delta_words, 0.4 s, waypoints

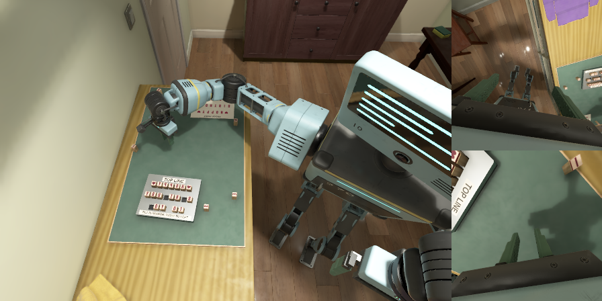R -242 861 608, -1 100 -2, -75 0 66, 31. L 251 503 35, 0 100 0, -84 0 53, 110. Base. Camera 949, 0 84 54, 100 0 0

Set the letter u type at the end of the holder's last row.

R right 6 down 1 away 118 tipaway 1 ccw 25 L right 0 B500500500
